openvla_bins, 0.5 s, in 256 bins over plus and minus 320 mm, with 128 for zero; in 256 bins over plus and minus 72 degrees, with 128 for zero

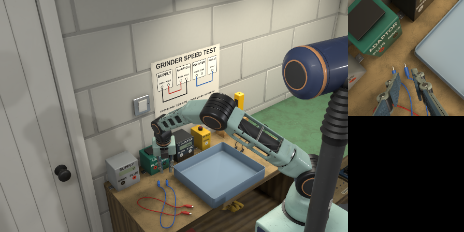R -36 236 1519, 4 72 69, 100 -9 4, 28. Base. Camera 1045, -5 -87 -49

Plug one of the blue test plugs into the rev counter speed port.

128 132 131 128 129 128 52 128 128 128
